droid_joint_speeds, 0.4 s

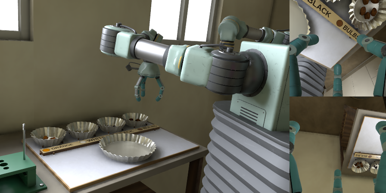R joints 103 23 -84 104 -117 120 132, 448 -64 259, 0 0 -100, 0 100 0, 142, tips 0 -82 147, 71 41 147, -71 41 147. L joints 99 41 -96 93 -119 109 16, 535 235 178, 0 0 -100, 100 -1 0, 79, tips 0 48 146, 41 -24 147, -41 -24 146. Torso joints 347. Base. Camera -560 646 468, 91 -33 -24, -32 -94 9

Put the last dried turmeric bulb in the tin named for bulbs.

done
